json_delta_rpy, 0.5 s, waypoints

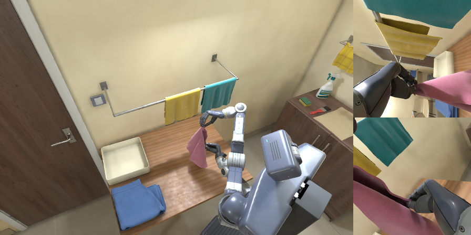R 488 -123 1005, 96 23 -18, 24 -97 0, 0, tips 17 41 125, 21 53 126, 4 50 127, -13 47 121, -28 49 109. L 515 -102 1207, 9 75 -66, -90 -21 -37, 1, tips 16 -37 125, 22 -52 126, 4 -53 126, -12 -47 122, -28 -49 109. Base. Camera 9 609 2159, 50 -48 -72, -69 -72 0

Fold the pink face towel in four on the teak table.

{"right": {"position": {"x": 0.9, "y": -0.4, "z": -0.2}, "rotation": {"roll": 0.0, "pitch": -0.5, "yaw": 0.5}, "thumb": {"thumb_x": 3.7, "thumb_y": 40.8, "thumb_z": -22.4}, "index": {"index_x": -2.2, "index_y": -24.0, "index_z": -11.3}, "middle": {"middle_x": 1.4, "middle_y": -13.4, "middle_z": -7.1}, "ring": {"ring_x": 0.0, "ring_y": 0.2, "ring_z": -0.1}, "little": {"little_x": 0.1, "little_y": 0.0, "little_z": 0.0}}, "left": {"position": {"x": -0.5, "y": -0.4, "z": -0.1}, "grip": 0.00, "thumb": {"thumb_x": 4.7, "thumb_y": -39.2, "thumb_z": -21.2}, "index": {"index_x": -3.1, "index_y": 24.5, "index_z": -12.1}, "middle": {"middle_x": -0.1, "middle_y": 10.7, "middle_z": -5.5}, "ring": {"ring_x": 0.0, "ring_y": 0.1, "ring_z": 0.0}, "little": {"little_x": 0.1, "little_y": 0.0, "little_z": 0.0}}, "base": {"forward": -0.2, "left": -0.7, "turn_left": 0.0}}
